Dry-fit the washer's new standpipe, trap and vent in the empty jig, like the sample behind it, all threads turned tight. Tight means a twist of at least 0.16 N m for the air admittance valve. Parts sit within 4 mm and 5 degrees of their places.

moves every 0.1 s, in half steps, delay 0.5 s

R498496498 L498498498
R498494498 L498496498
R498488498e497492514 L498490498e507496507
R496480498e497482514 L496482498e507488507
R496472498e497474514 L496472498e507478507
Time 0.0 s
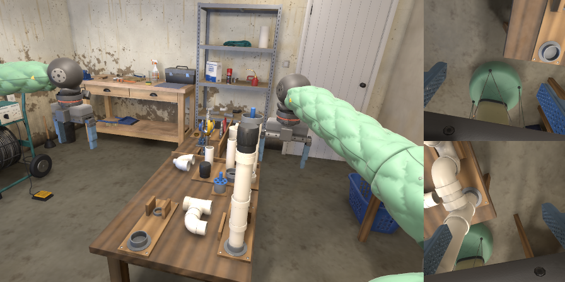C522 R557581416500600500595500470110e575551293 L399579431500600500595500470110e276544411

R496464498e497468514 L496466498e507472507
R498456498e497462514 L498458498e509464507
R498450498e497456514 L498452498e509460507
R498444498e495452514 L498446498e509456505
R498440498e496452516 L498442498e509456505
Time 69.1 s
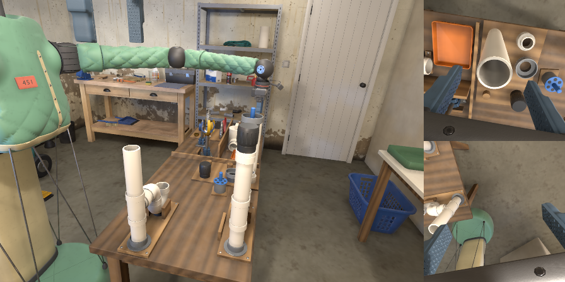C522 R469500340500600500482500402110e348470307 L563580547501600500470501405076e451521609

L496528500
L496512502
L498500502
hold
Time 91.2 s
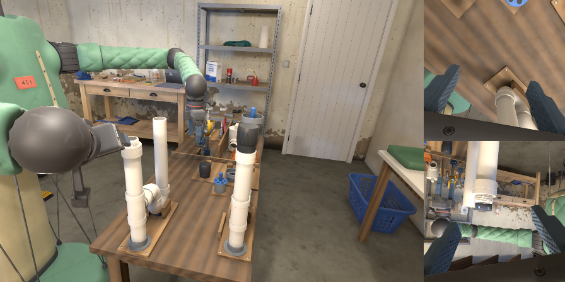C522 R446558375492541591405526480086e328512291 L489597496500600500544500410081e447524616

R497526553526524518500 L521584570500464498500
R501520556526522516500 L516590561500468500500e489538509
R506512560517516512500e537510505 L510580539500480500500
R507506556511510507500e545502506 L504560520500490498500
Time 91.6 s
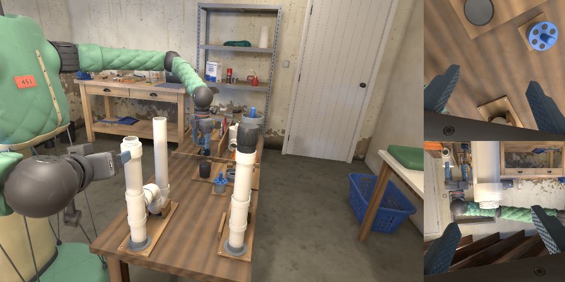C522 R443566383505522597401516501086e325517291 L495612514500600500567500425081e440530626

R505498534 L501530506
L498510502
R496496502 L496498500500500500500
hold
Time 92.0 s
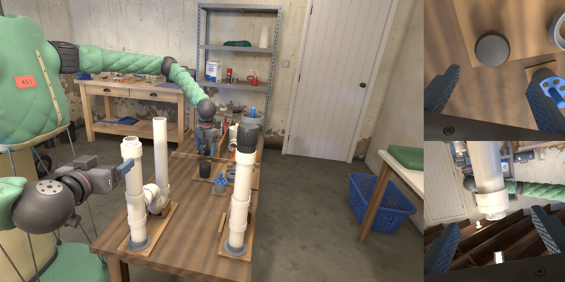C522 R443572394519506598402502519086e327521291 L499630527499600500583501444081e436537630

L498496502
hold
R498496504
R498494504 L500498502
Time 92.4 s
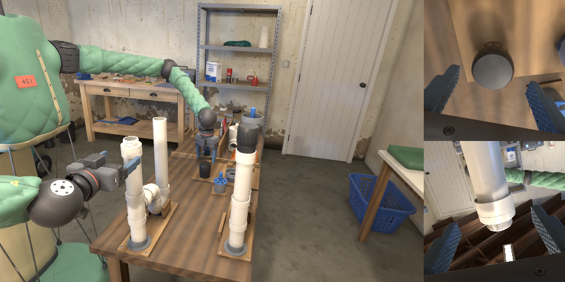C522 R445572400522504598402500522086e329521291 L500637528500600500584500446081e436539630

L500498502
hold
hold
R502500522 L496516502
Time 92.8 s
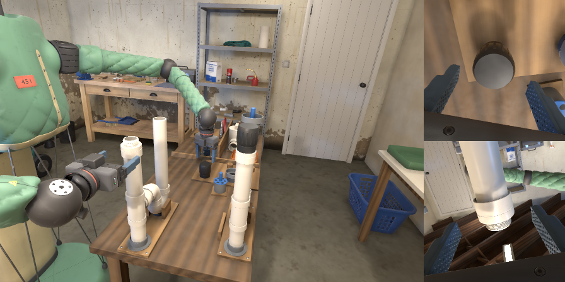C522 R445572400521504598402500522086e329521291 L500636529500600500584500446081e436539630

R506502540 L496536502
R509502555 L496554504
R512500559 L500558504
R509500553e555500513 L498550502
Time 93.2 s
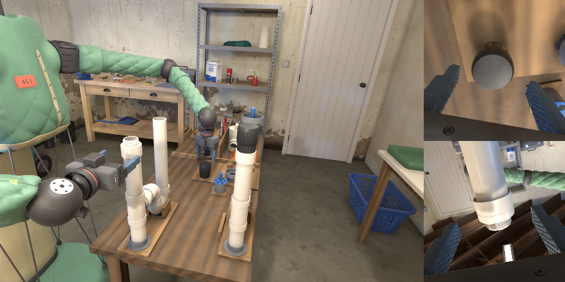C522 R445572400522504598402500522086e329521291 L500637529500600500584500446081e436539630

R506496542e547498512 L496536500e512518481
R503496528e537498509 L498522502
R497498516 L500508502
R497498506 L496504500
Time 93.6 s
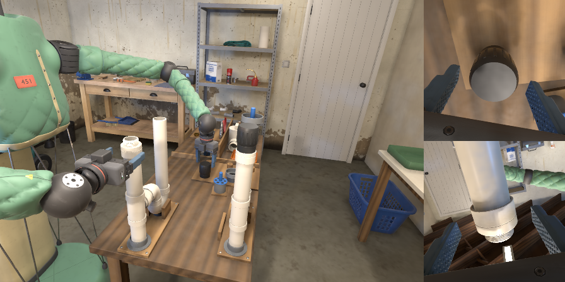C522 R447573410521504598402500521086e337522292 L500647529500600500584500446081e436544628

hold
hold
R500496502500500500460 L500498502500500500460
R498496502500500500460 L500498502500500500460
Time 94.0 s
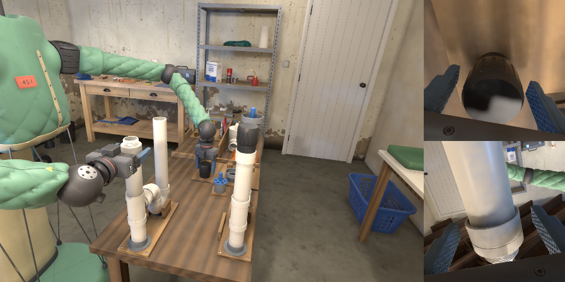C522 R448573416521504598402500521086e342521293 L500652529500600500584500446081e437545627

R498498502500500500460 L498498502500500500460
R498498502500500498460 L498496502500500500460
R498498502500500498490 L498496502500500500490
R498498502500500500490 L498498500500500500490
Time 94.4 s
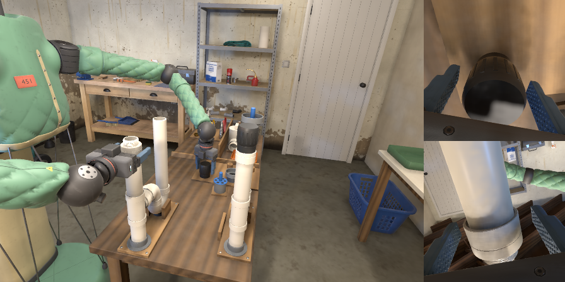C522 R448573416521504598402500521086e342521293 L500653529500600500584500446081e437546626

R498498502500500500490 L498498500500500500490
hold
hold
hold
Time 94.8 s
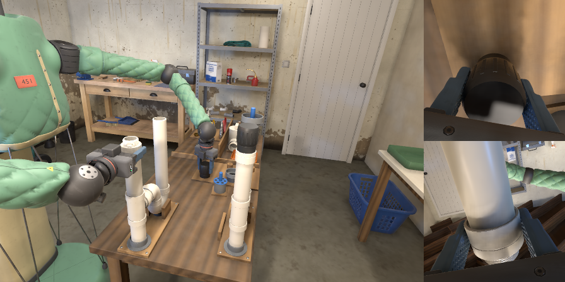C522 R448573416521503598402500521056e342521293 L500653529500600500584500446058e437546626

hold
hold
hold
L496496500
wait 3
L498472502
L498444500
L497416492
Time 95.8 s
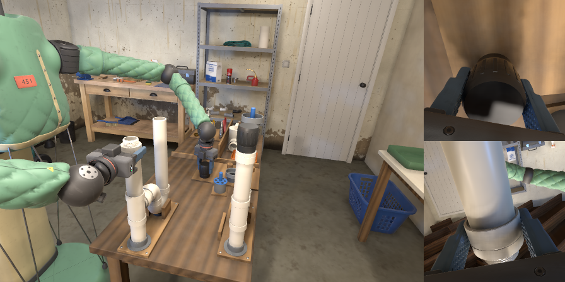C522 R448573416521503598402500521056e342521293 L500653529500600500584500446058e437546626

L494406480498498500500
L492396457e520466482
L488402439500498500500e531468467
L489406423e542470450
L486414417e543474444
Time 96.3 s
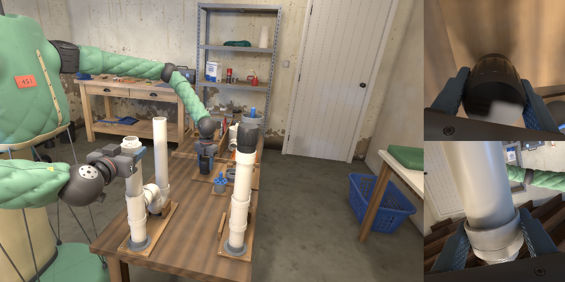C522 R448573416521503598402500521056e342521293 L499644528500600500584500446058e436542628

L482420415500498500500e543476442
L480420413e542480438
L480422413500498500500e542476436
Re516500504 L482422413
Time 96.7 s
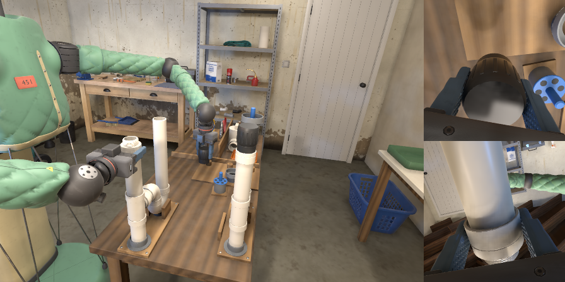C522 R448573416521503598402500521056e342522293 L498623516501600500585499447058e440535625

L478422414500498502500
L478418414
L474420416498498500500
L474418416
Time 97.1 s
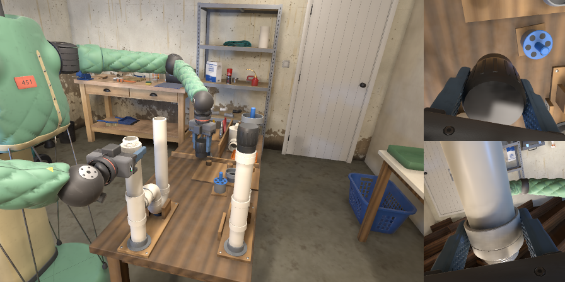C522 R448573416521503598402500521056e342522293 L494607498501600500586500448058e448529614

L473420420500498500500
L470418418500498500500e529466423
L467420421e525460423
L463418421500498500500e523458420
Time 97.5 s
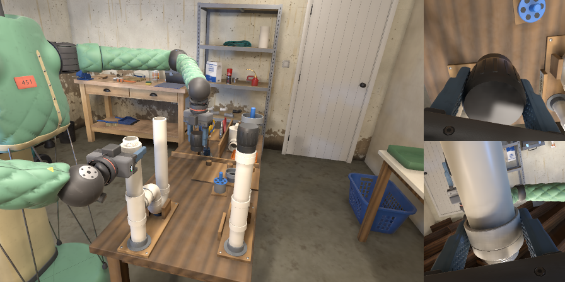C522 R448573416521503598402500521056e342522293 L490591479500600500586500449058e455522601

L459422421500498500500
L456420420
L452424420498498500500
L449430422
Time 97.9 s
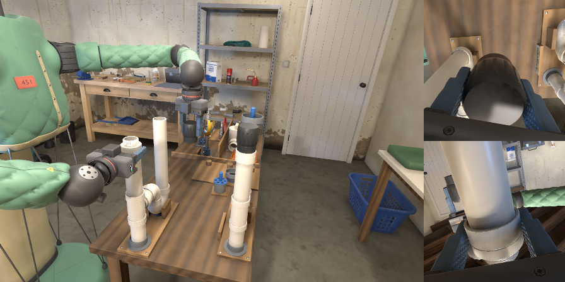C522 R448573416521503598402500521056e342521293 L484575462500600500587500450058e460514586

L442434421500498500500e510466411
L436442420e506462411
L430454418500498500500
L424468417
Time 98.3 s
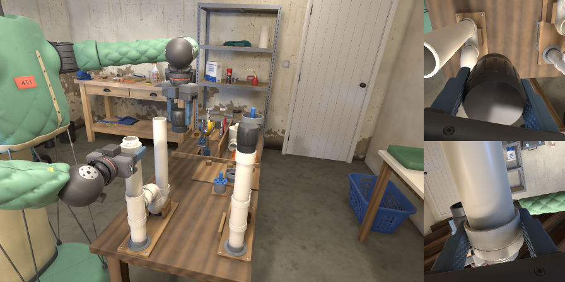C522 R448573416521503598402500521056e342522293 L475559445500600500588500452058e463506571

L427494424498498500500
L431516432498498500500
L452534458
L472538480
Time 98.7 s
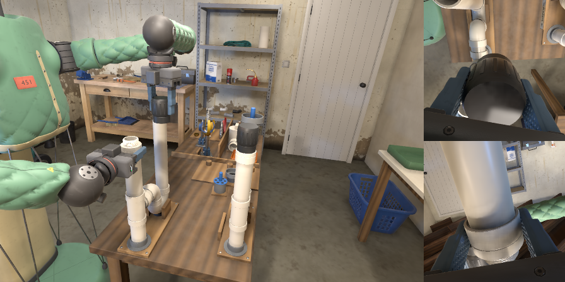C522 R448573416521503598402500521056e342522293 L462547427500600500588500453058e464497554

L490526497
hold
L498498502
hold
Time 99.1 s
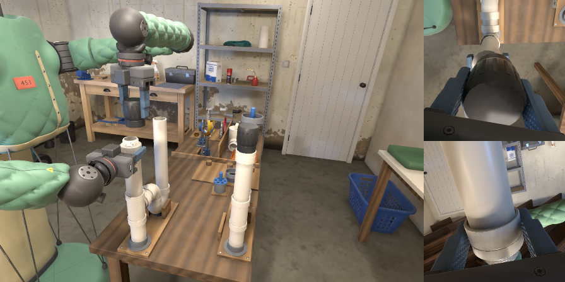C522 R448573416521503598402500521056e342522294 L449550413500600500589500454058e465498539

hold
hold
L498506504
R500500502 L499518506e501510492
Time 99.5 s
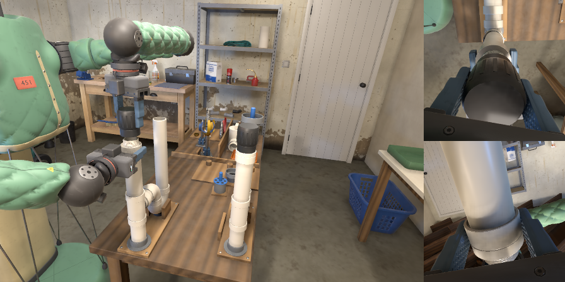C522 R448573416521503598402500521056e342522293 L448554412500600500589500454058e465500538

L497520506e501510492
L498516504e501512490
L498514502e503520490
L498514502500508500500
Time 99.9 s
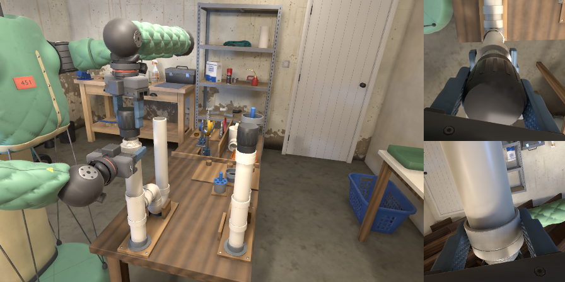C522 R448573416521503598402500521056e342522294 L448555412500600500589500454058e465500538

L498508502500546500500
L498502502500586500500
R498500502 L498500502500610498500e503526492
L500500502500616498500
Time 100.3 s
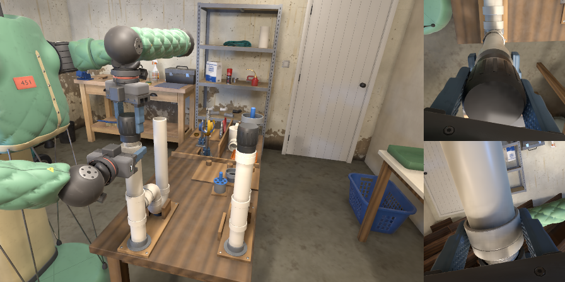C522 R448573416521503598402500521056e342522294 L448559412500600500589500453058e465502538

L500500502500616498500
L500500502500616498500e501518486
L498500502500614498500
L498498502500614498500
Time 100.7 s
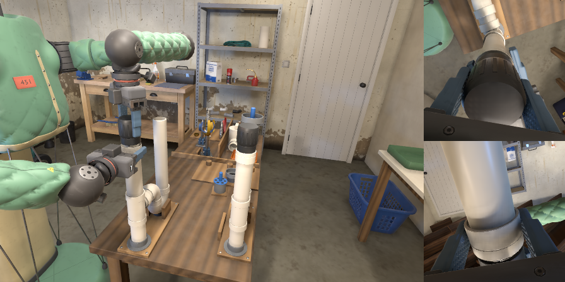C522 R448573416521503598402500521056e343521294 L448560412500600500555500416058e466505538

L498498502500618498500e501520488
L498498502498618498500
L498498502498614498500
L498498502498614500500e501516488
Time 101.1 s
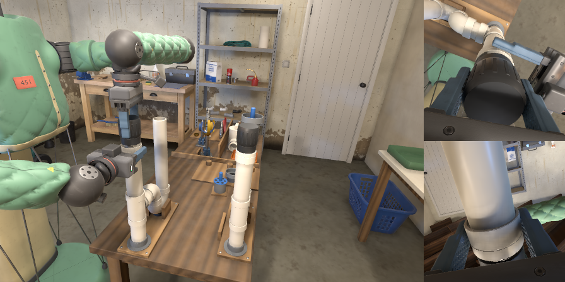C522 R448573416521503598402500521056e342522294 L448560412499600500476500403058e466508537

L498498502498614500500
L496498502498616500500
L496498502498614500500e501518492
L496498502498616500500
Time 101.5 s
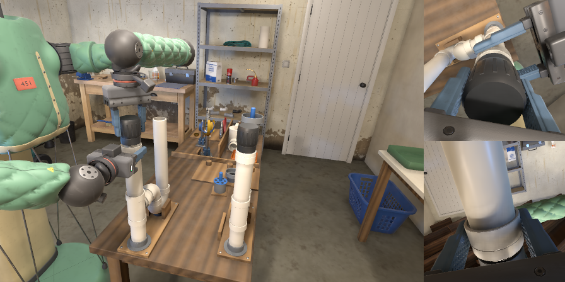C522 R448573416521503598402500521056e342522294 L448560412499600500412500453058e466512537

L496498502498616500500
L496498504498614500500e499516494
Re508504501 L498498504498614500500
L498498504500614502500
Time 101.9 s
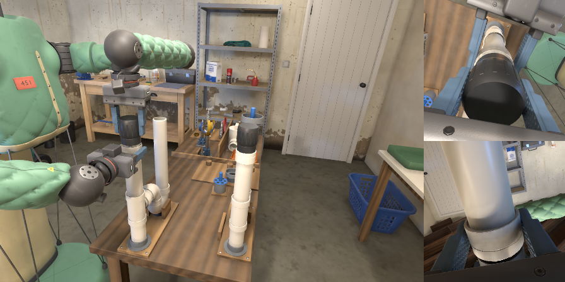C522 R448573416521503598402500521056e343522294 L447560412500600501405500532058e467514536

L498496504500614502500
L498496504500614502500
L496496504500614502500
L498496504500616500500e501512492
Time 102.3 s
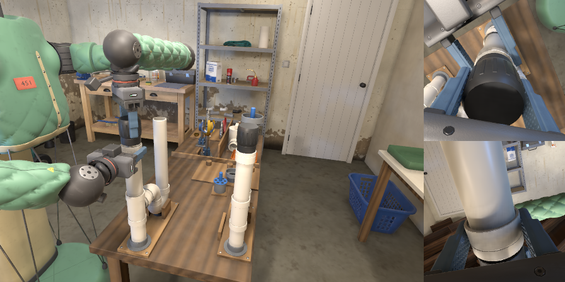C522 R448573416521503598402500521056e342522294 L447560412501600500460500592058e467515536

Re514502505 L498496504500616502500
L498496504502614502500e499506490
Re504512500 L498498504500614500500
L500496502500606500500
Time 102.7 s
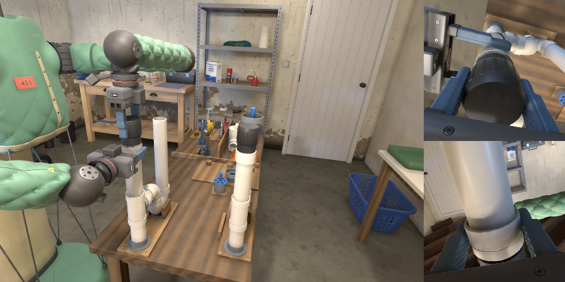C522 R448573416521503598402499521056e343522294 L447560412500600500540500592058e467518536

L500496502502570500500
hold
hold
hold
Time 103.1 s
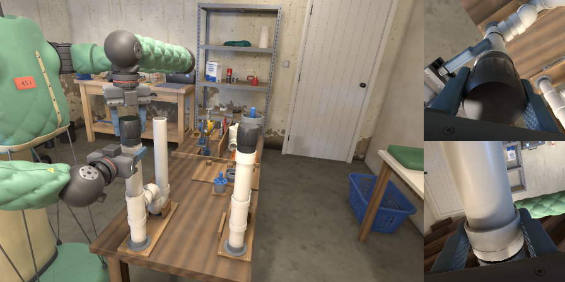C522 R448573416522503598402500522056e342522294 L447560413500600500594500533058e467519537

L498496504500500500512
hold
hold
L498496502
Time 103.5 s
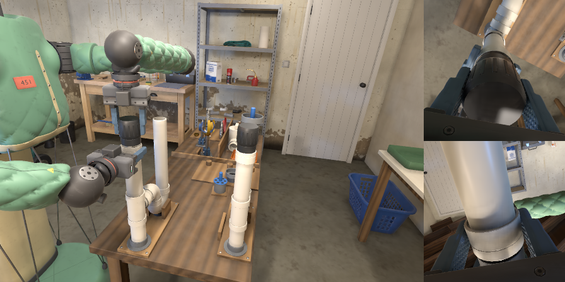C522 R448573416521503598402500521056e342522294 L448560412500600500600500503058e467519537

hold
hold
L498498502500476500500
L498498502500436500500
L498498502500404500500
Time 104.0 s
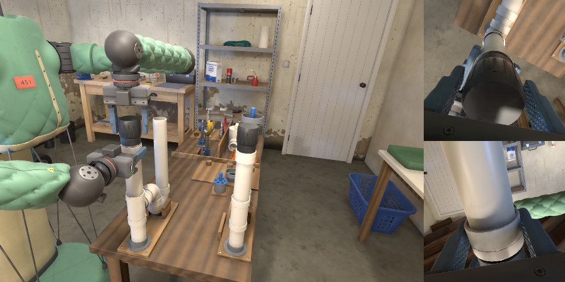C522 R448573416521503598402500521056e342522294 L448560413500600500600500503070e467519537

L498496502500390500500e499496492
L496496502500390500500
L498496504500390500500
L498498504500388500500
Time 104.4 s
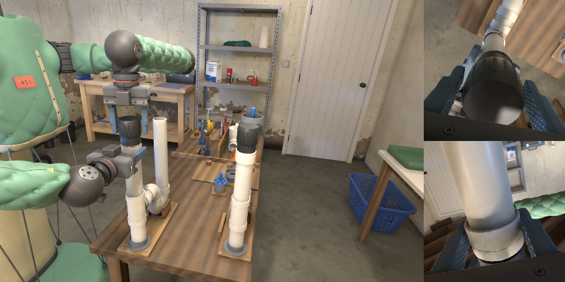C522 R448573416521503598402500521056e342522294 L448560412500600500599500514070e467519537

L498498502500388500500e499494492
L496496502500390500500
L498496502500392500500
L498498502500390500500
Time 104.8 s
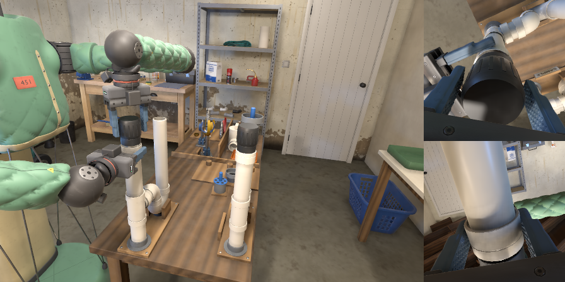C522 R448573416521503598402500521056e343522294 L447560412500600500561500579070e467518537

L498498502500392500500e499496490
L496496502500388500500
L498496502500390500500
L498498502500390500500e499496492
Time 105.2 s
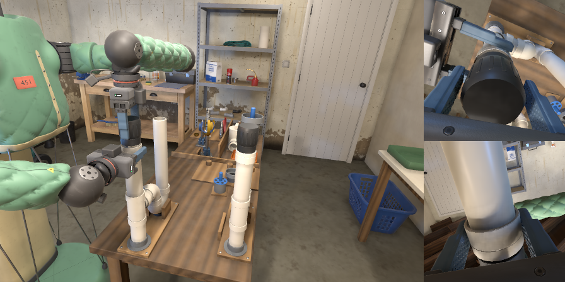C522 R448573416521503598402500521056e342522294 L448560413500600500485500599070e467516537

L498498502500390500500
L498496502500392500500
L498496502500388500500e499494492
L498496502500390500500
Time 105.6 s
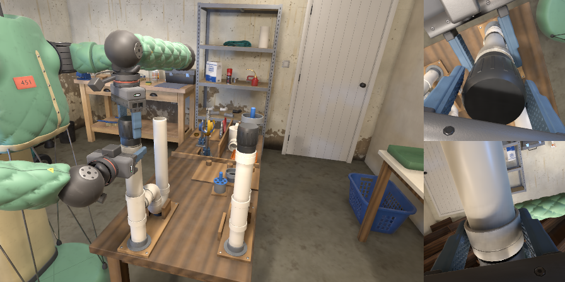C522 R448573416521503598402500521056e342522294 L447560412500600500420500560070e467515537

L498496502500390500500
L496498504500392500500e500496496
L498498504500390500500
L498496502500390500500e499492494
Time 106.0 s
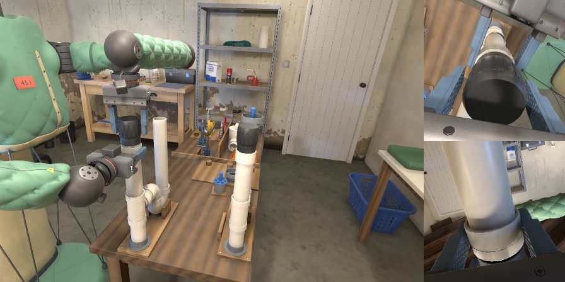C522 R448573416521503598402500521056e342522294 L448560412500600500401500485070e467513537

L498496502500392500500
L498496502500390500500e497486492
L496498502500390500500
L496496502500412498500
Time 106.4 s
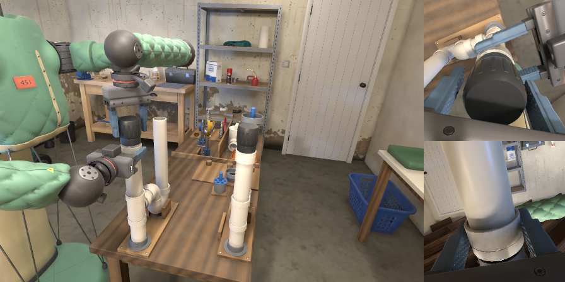C522 R448573416521503598402500521056e343522294 L447560412500600500441500419070e466510537

L498496502500454498500
hold
hold
L496498502498500500460
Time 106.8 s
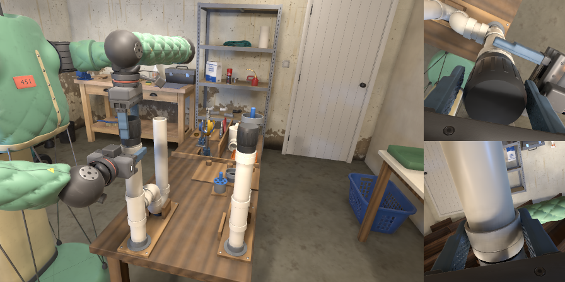C522 R448573416521503598402500521056e342522294 L448560412500600500515500401070e466506537

L496498502498500500460
L498496502500500500460
L498496502500500500460
L498496502500508500490
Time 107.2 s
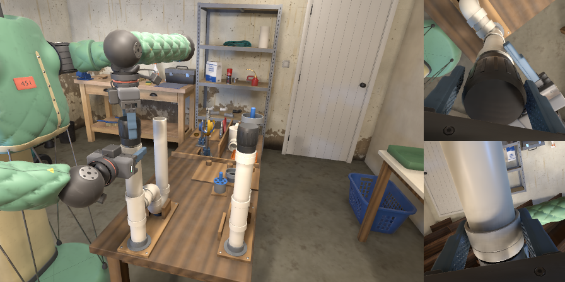C522 R448573416521503598402500521056e342522294 L448560412500600500544500410070e466506537

L498496504500546500490
L498496504500586500490e503520492
L498496504500604500500
L498496502500612500500
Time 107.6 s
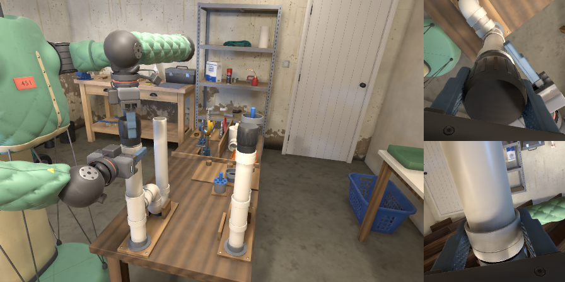C522 R448573416521503598402500521056e342522294 L448560412500600500544500410058e466506537

L496496502500612500500e501520490
L496496502500610500500
L498496502500610500500
L498496502500612500500e501518492
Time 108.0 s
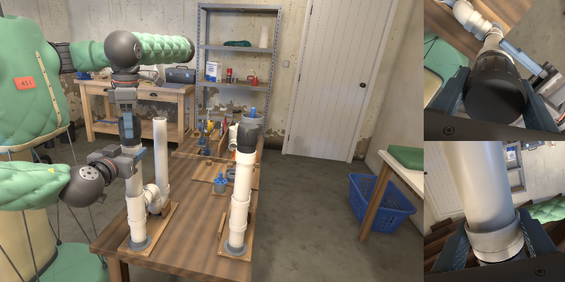C522 R448573416521503598402500521056e343521294 L448560412500600500505500400058e466508538

L498496504500614500500
L498496504500610500500
L498496502500610500500e501516490
L498496502500614500500
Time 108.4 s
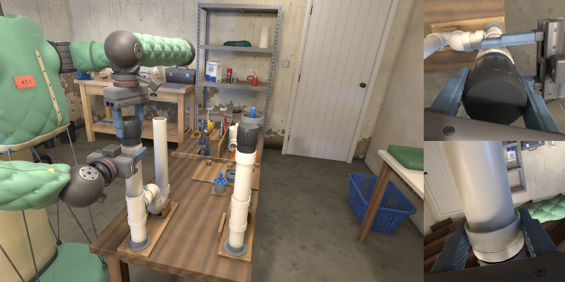C522 R448573416521503598402500521056e342522294 L447561412500600500432500426058e466512537

L496496502500612500500
L496496502500612498500e499512488
Re508504501 L498496502500612500500
L498496502500610500500
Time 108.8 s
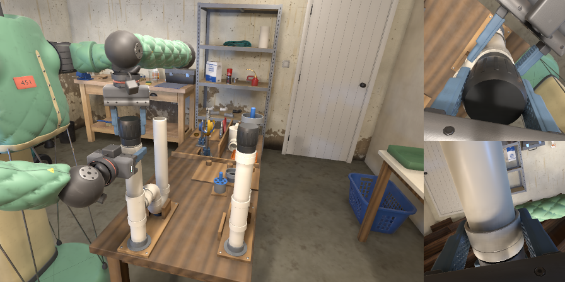C522 R448573416521503598402500521056e343521294 L448561412499600500400499497058e467514537

L498496504500612500500
L498498504498612500500
L498496502498614500500e499510490
Re512500503 L496496502500610500500
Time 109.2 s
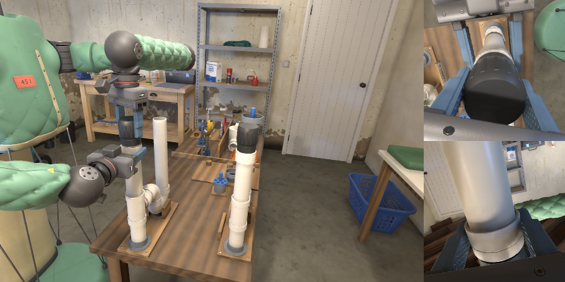C522 R448573416521503598402500521056e342522293 L447561412500600500429500570058e467515537

L496496502500610500500
L498496502498604500500
L498498504498566500500
L498496502500528500500
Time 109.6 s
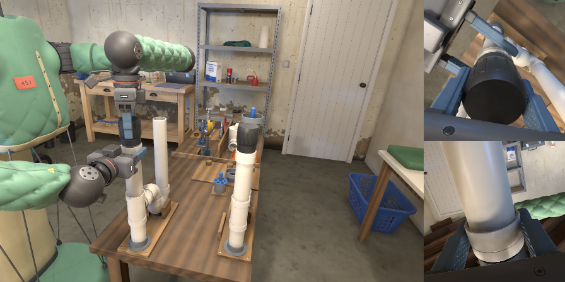C522 R448573416521503598402500521056e342522294 L448561412500600500502500600058e467517536

L498496502500504500500
hold
L498496502500500500512
hold
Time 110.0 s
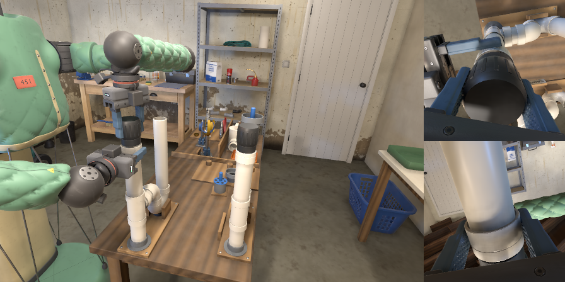C522 R448573416521503598402500521056e343521294 L447561412500600500569500572058e467518536

hold
hold
L496496504500492500500
L496496504500454500500
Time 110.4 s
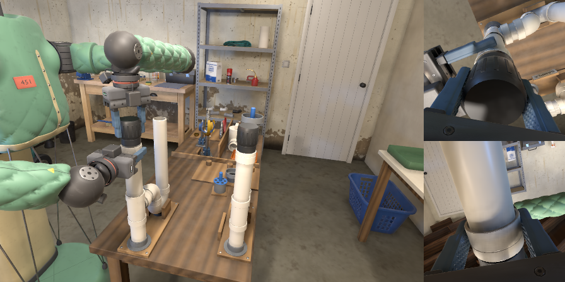C522 R448573416521503598402500521056e343521294 L448561412500600501573500568058e467518536

L498496502500414500500
L498498502500394500500
L498498502500390498500e499498492
L498498502500388498500
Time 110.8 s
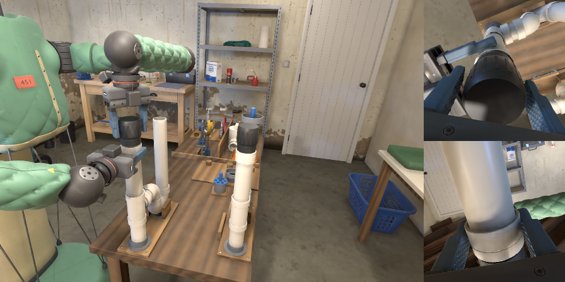C522 R448573416521503598402500521056e343521294 L447561412500600501571500570070e467518536

L498496502500386500500e499494494
L496496502500388500500
L498496504500388500500
L496498502500390500500e499496494
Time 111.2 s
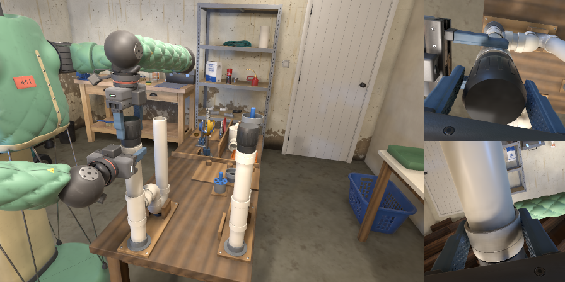C522 R448573416521503598402500521056e343521294 L448561412500600501512499599070e467518536

L498498502500388500500
L498496502500388500500
L498496502500388500500
L498496504500388498500e499494494
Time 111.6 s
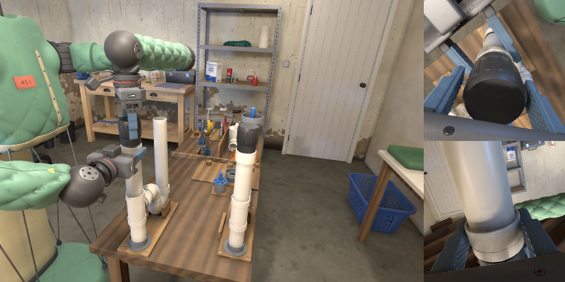C522 R448573416521503598402500521056e343521294 L448561412500600501436500577070e467516537

L496498502500390498500
L496496502500388500500e500494496
L496498502500388500500
L500496504500388500500
